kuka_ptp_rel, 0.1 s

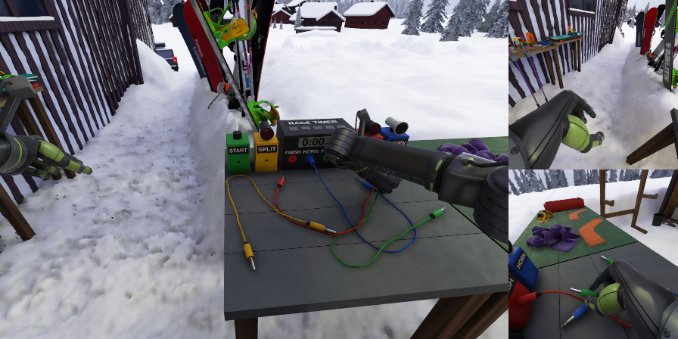R joints 96 36 -105 67 -128 104 -12, 622 -425 832, 53 -37 -77, -59 -81 -2, 2, tips 15 35 125, 16 59 126, 7 45 63, -10 41 56, -21 41 52. L joints 66 56 -36 105 49 -84 90, 588 309 949, 46 -46 -76, -71 -71 0, 17, tips 15 -24 124, 15 -69 126, 6 -43 75, -10 -40 66, -22 -39 60. Torso joints 228. Base. Camera 111 -10 1219, 84 -10 -54, -11 -99 0

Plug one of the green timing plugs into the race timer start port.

R: PTP_REL {A1 0.34, A2 -0.34, A3 -0.06, A4 1.34, A5 -0.62, A6 -1.80, A7 -1.71}
R: GRIP(0.0)
L: GRIP(17.6)
